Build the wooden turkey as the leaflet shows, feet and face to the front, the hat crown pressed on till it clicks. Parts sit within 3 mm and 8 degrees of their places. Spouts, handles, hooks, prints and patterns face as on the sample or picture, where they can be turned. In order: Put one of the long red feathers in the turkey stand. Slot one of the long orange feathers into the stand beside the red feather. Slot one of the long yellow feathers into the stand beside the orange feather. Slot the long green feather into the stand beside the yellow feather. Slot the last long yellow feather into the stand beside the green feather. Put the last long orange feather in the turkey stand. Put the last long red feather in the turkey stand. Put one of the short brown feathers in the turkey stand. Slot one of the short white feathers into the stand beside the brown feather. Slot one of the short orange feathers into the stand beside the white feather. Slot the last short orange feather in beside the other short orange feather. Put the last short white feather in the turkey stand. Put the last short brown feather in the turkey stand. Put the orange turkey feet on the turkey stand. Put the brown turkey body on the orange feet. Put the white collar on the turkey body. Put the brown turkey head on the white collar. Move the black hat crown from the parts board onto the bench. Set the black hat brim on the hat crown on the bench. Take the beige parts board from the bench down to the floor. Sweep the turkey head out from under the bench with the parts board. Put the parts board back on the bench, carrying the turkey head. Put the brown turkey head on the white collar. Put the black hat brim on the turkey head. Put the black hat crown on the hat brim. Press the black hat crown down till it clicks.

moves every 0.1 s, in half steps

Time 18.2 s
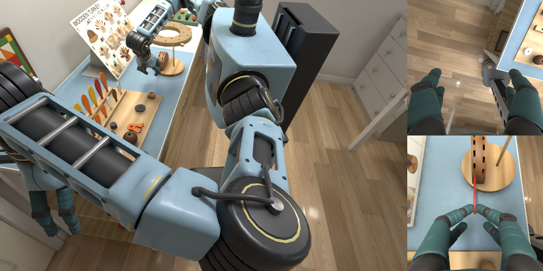C549 R450651481507585552599500487000t519492631i519508631m481523631r481477631e486575511 L449598297500600500488500599112t519566631i519434631m481434631r481566631e519558269

Rt500498500i500502500m500502500r500498500
R502500501t500496500i500503499m500505500r500495500
R501498498t500486500i500515499m500509500r500491500
R500496494m500505500r500495500
R499488478i500510500m500499500r500501500
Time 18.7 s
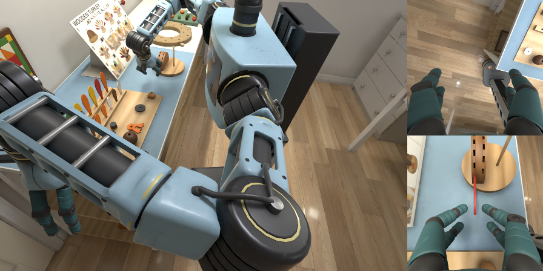C549 R450651481507585552599500487026t519478631i519521631m481530631r481470631e486575511 L449598297500600500488500599112t519566631i519434631m481434631r481566631e519558269

R494480458497500501500t500497500m500494500r500506500
R477470436490500502500m500494500r500506500
R456462419479500504500
R436458405468500504500
R422454397458500506500
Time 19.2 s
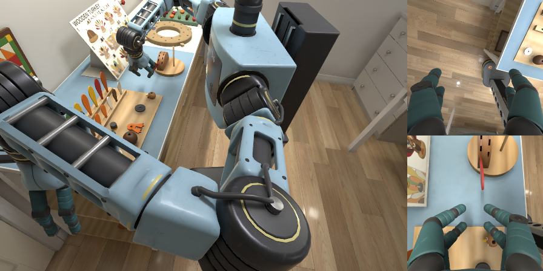C549 R442645467506590542599500487030t519477631i519523631m481524631r481476631e479572507 L449598297500600500488500599112t519566631i519434631m481434631r481566631e519558270

R415452392452500506500
R414450390449500507500e464478467
R412450389447500508500e465480465
R410452388447500508500
R410454388447500508500
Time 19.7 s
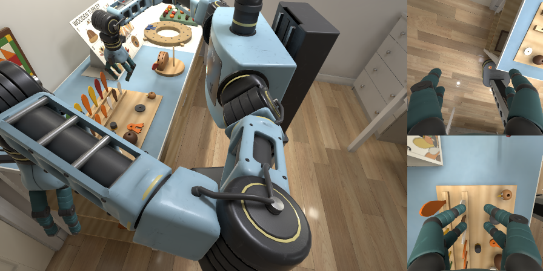C549 R425636445502599510599499487030t519477631i519523631m481523631r481477631e471569500 L449598297500600500488500599112t519566631i519434631m481434631r481566631e519558269

R410458388446500510500
R409462387446500510500
R409468387446500510500
R408476389446500510500
R411486393449502509500
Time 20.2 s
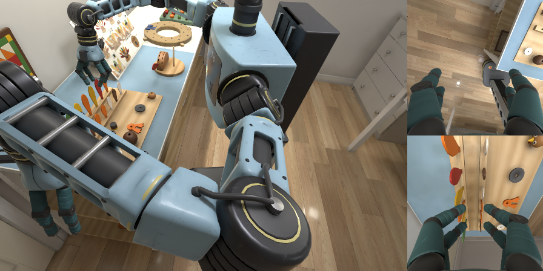C549 R407630422498597476599499487030t519477631i519523631m481523631r481477631e463570491 L449598297500600500488500599112t519566631i519434631m481434631r481566631e519558269

R425496410456502507500
R442506432466502508500
R465508459478502506500
R482506481
hold
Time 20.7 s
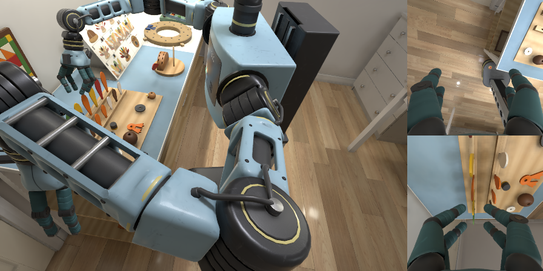C549 R398630410495591459599500487030t519477631i519523631m481523631r481477631e458575484 L449598297500600500488500599112t519566631i519434631m481434631r481566631e519558269

hold
hold
R501518503499498502500
R499536502
R499548502
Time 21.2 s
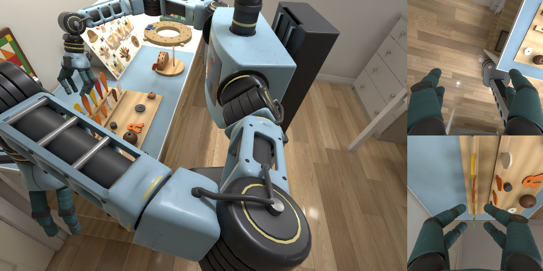C549 R397633410494591458599500487030t519477631i519523631m481523631r481477631e458576484 L449598297500600500488500599112t519566631i519434631m481434631r481566631e519558269

R500548500
R502534501
hold
hold
hold
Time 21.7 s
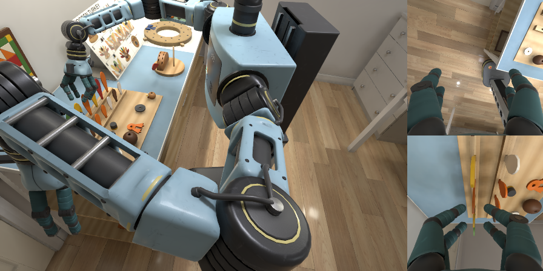C549 R397639410494591458599500487030t519477631i519523631m481523631r481477631e458578483 L449598297500600500488500599112t519566631i519434631m481434631r481566631e519558269

hold
Rt500509500i500493500
Rt500517499i500490500
Ri500490500
Rt500508499i500489499
hold
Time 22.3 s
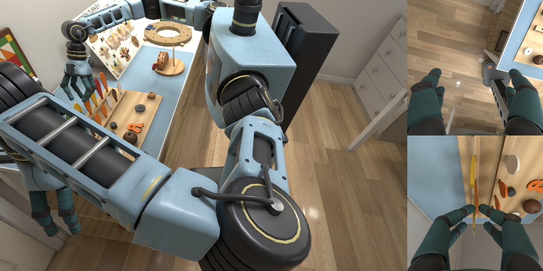C549 R397639410494591458599500487003t519493630i519512631m481523631r481477631e458578483 L449598297500600500488500599112t519566631i519434631m481434631r481566631e519558269

Ri500494499
Rt500501500i500492498
Rt500503500i500489497
Rt500504500i500488496
Rt500506498i500487495
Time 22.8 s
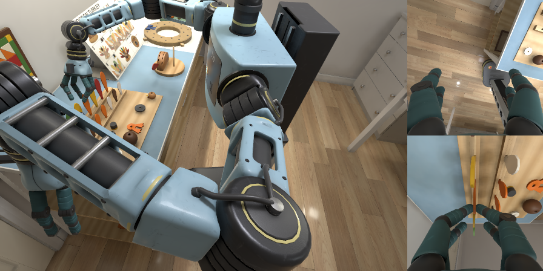C549 R397639410494591458599500487000t519491632i519507631m481523631r481477631e458578483 L449598297500600500488500599112t519566631i519434631m481434631r481566631e519558269

Rt500508497i500487494
Rt500510495i500488494
hold
hold
R502478501
R504456502
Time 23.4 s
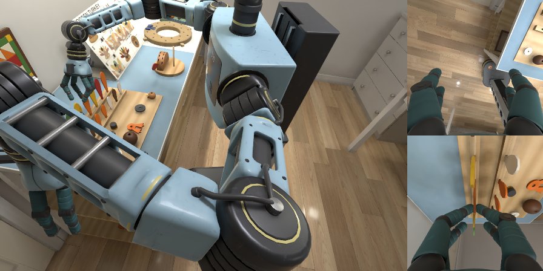C549 R397639410494591458599500487000t519492631i519507631m481523631r481477631e458578483 L449598297500600500488500599112t519566631i519434631m481434631r481566631e519558269

R516428504504500500500
R531408504509500499500e507450509
R556394506516500498500
R579386509523500497500
R598388515530500495500
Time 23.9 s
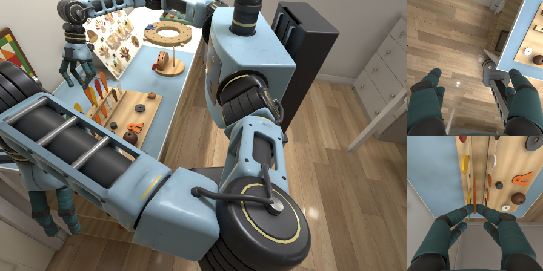C549 R404621411494593464599501487000t519492631i519507631m481523631r481477631e460569486 L449598297500600500488500599112t519566631i519434631m481434631r481566631e519558269

R610394523535500495500
R615410540537500494500
R616430560540500493500
R611458586543500492500
R603484605543500492500
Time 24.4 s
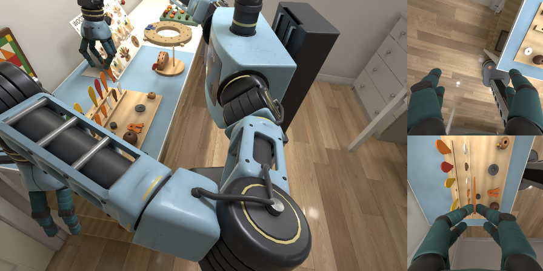C549 R425605420497599488599502487000t519492631i519507631m481523631r481477631e466559492 L449598297500600500488500599112t519566631i519434631m481434631r481566631e519558269

R594510618541500491500e552494557
R584530625538498492500
R575540630535498493500
R570546632535500493500
R562546635535500493500
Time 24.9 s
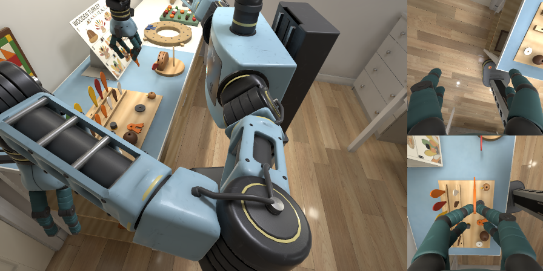C549 R440609441500600510599501488000t519492631i519507631m481523631r481477631e478561504 L449598297500600500488500599112t519566631i519434631m481434631r481566631e519558269

R555548636534500492500
R542556637529500493500
R530566634524500495500
R522580627517500496500
R518588616512500498500
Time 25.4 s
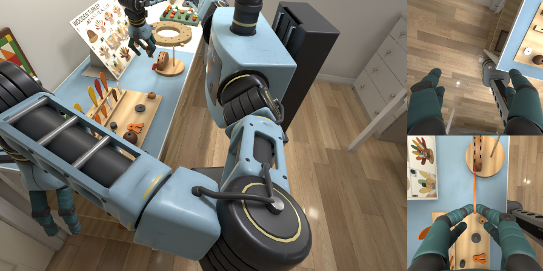C549 R448621470503596529599500488000t519492631i519507631m481523631r481477631e493571515 L449598297500600500488500599112t519566631i519434631m481434631r481566631e519558269

R516582596
R515568573
R511544546
hold
hold
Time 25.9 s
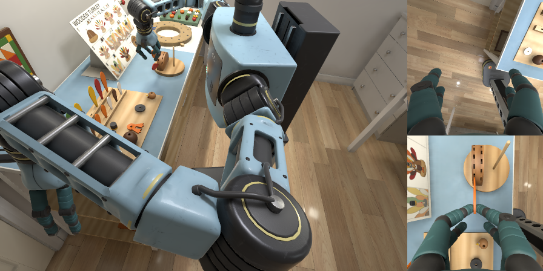C549 R450633484504595532599500487000t519492631i519507631m481523631r481477631e504577519 L449598297500600500488500599112t519566631i519434631m481434631r481566631e519558269

hold
hold
hold
R503500503
R501500507
R502502512
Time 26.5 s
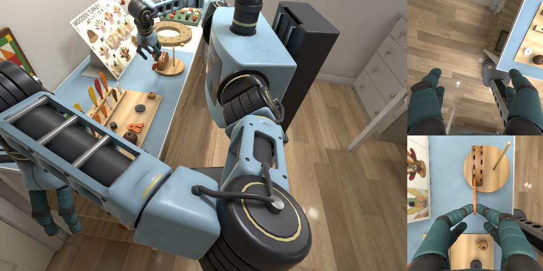C549 R450633485504595532599500488000t519492631i519507631m481523631r481477631e505578519 L449598297500600500488500599112t519566631i519434631m481434631r481566631e519558269

R503504512
R503506512
R504508510
R504510510
R502510510
